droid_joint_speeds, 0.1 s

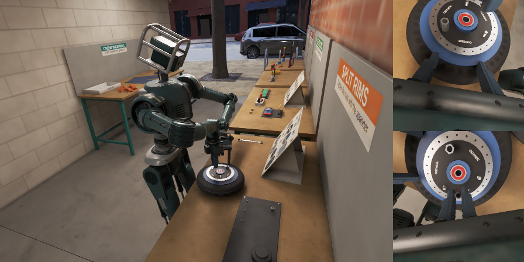R joints 96 38 -112 129 -99 73 -133, 317 -120 122, 0 0 -100, 70 -71 0, 12. L joints 60 42 -99 125 -139 35 -161, 319 -18 72, 16 -70 -69, -98 -22 0, 70. Torso joints 489. Base. Camera 630 -1032 749, -36 83 -41, 93 37 -8

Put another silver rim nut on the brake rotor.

[0.00, -0.20, 0.02, 0.11, -0.05, 0.02, -0.58, 1.00, 0.00, 0.00, 0.00, 0.00, 0.00, 0.00, 0.00, 0.36, 0.000, 0.000, 0.000, 0.00]
